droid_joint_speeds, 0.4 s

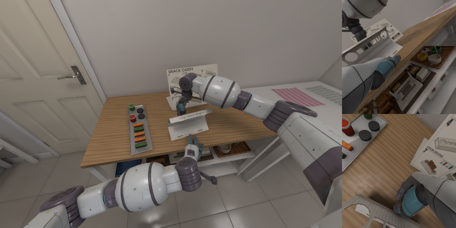R joints 90 46 -66 91 74 -94 41, 697 -244 847, -64 3 -77, 77 2 -64, 13, tips 21 42 153, 30 74 154, 6 75 154. L joints 68 16 -86 122 -1 -86 67, 473 -212 760, 16 -8 -98, -88 44 -18, 37, tips 72 -128 92, 38 -178 118, 6 -192 122. Torso joints 431. Camera 216 -22 1390, 70 -20 -68, -27 -96 0

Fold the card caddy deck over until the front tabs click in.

[0.03, -0.09, 0.00, -0.16, -0.02, 0.00, -0.09, 0.89, 0.000, 0.000, 0.000, 0.000, 0.000, 0.000, 0.000, 0.000, 0.000, 0.00, 0.00, 0.00, 0.00, 0.00, 0.00, 0.00, 0.82, 0.000, 0.000, 0.000, 0.000, 0.003, 0.002, 0.000, 0.006, 0.005, 0.000]
